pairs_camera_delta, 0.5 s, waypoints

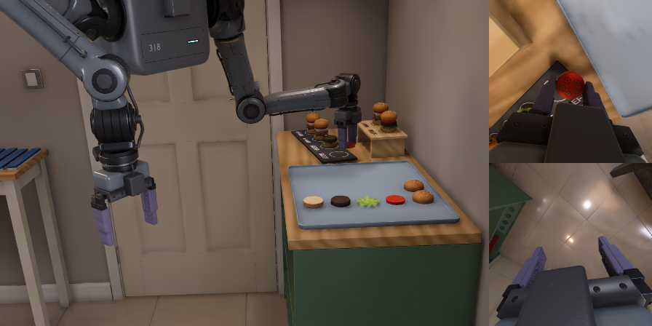R -220 123 957, 6 94 33, -64 28 -71, 94. L 363 -71 1765, 6 95 32, -70 27 -66, 48. Base. Camera 1460, -6 -94 -33

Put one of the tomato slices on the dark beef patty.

R: position x=+0 y=+0 z=+0 | L: position x=-27 y=-43 z=+107 rotation rx=+0.1 ry=-2.8 rz=-0.7 grip=-1 | base forward=+0 left=+0 turn_left=+0.0
